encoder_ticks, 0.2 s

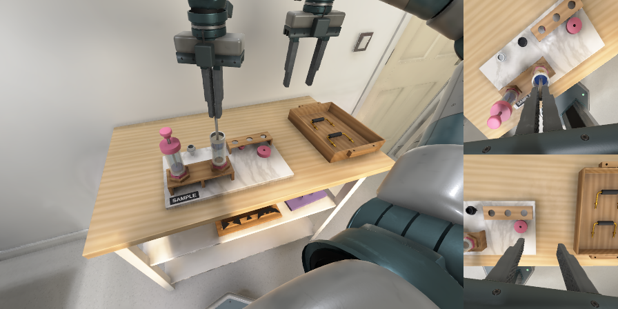R joints -32 112 54 101 -67 104 52, 486 -496 1164, 0 0 -100, -38 -92 0, 61. L joints 135 -15 -112 74 -38 77 30, 488 -217 1147, 0 -1 -100, -68 -73 0, 6. Torso joints 664. Base. Camera 124 -46 1392, 61 -37 -70, -52 -86 0
1686,3327,2658,3195,1284,3236,2637,61,3580,1882,777,2888,1619,2921,2390,6,664,0,0,2048

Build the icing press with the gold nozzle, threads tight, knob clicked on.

1686,3327,2658,3194,1284,3236,2637,61,3562,1876,752,2925,1608,2869,2403,0,663,0,0,2048
